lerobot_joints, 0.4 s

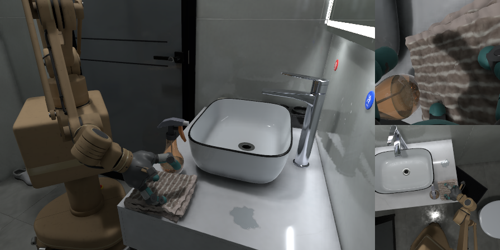R joints 84 59 151 49 80 98, 252 -592 54, 76 -9 -64, -64 8 -76, 93, tips 0 -56 119, 49 28 119, -50 29 119. Torso joints 24. Camera 96 -1112 480, 37 83 -43, 91 -41 0
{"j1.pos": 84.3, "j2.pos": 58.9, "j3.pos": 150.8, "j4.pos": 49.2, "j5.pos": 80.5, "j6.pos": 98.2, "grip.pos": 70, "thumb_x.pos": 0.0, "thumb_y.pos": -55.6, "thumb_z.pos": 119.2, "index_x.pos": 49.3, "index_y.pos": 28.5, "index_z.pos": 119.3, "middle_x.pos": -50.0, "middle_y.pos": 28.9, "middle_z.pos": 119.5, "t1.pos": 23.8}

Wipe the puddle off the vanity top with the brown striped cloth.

{"j1.pos": 84.2, "j2.pos": 59.4, "j3.pos": 151.2, "j4.pos": 49.2, "j5.pos": 80.4, "j6.pos": 98.2, "grip.pos": 58, "thumb_x.pos": 0.0, "thumb_y.pos": -47.2, "thumb_z.pos": 119.2, "index_x.pos": 43.0, "index_y.pos": 24.7, "index_z.pos": 119.3, "middle_x.pos": -42.4, "middle_y.pos": 24.4, "middle_z.pos": 119.3, "t1.pos": 23.6}
